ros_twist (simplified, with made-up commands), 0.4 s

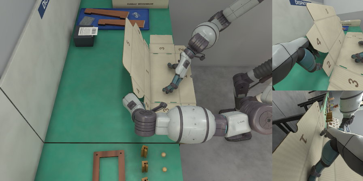R 692 135 809, 70 -8 -71, 16 99 5, 119, tips 23 -42 132, 34 153 135, 6 160 132. L 849 348 862, -17 -42 -89, -71 68 -19, 28, tips 21 -34 154, 30 -82 155, 6 -82 155. Base. Camera 850 945 1790, 0 -59 -80, -100 0 0

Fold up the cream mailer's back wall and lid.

right_twist: {linear: {x: -0.072, y: 0.015, z: 0.014}, angular: {x: -0.01, y: 0.01, z: 0.29}}
right_gripper: {position: 0.119}
right_thumb: {thumb_x: -0.011, thumb_y: -0.005, thumb_z: 0.001}
right_index: {index_x: -0.001, index_y: 0.017, index_z: -0.008}
right_middle: {middle_x: 0.000, middle_y: 0.000, middle_z: 0.000}
left_twist: {linear: {x: 0.009, y: -0.025, z: 0.006}, angular: {x: -0.01, y: -0.02, z: -0.18}}
left_gripper: {position: 0.028}
left_thumb: {thumb_x: 0.000, thumb_y: 0.000, thumb_z: 0.000}
left_index: {index_x: 0.000, index_y: 0.000, index_z: 0.000}
left_middle: {middle_x: 0.000, middle_y: 0.000, middle_z: 0.000}
cmd_vel: {linear: {x: 0.000, y: 0.000}, angular: {z: 0.000}}
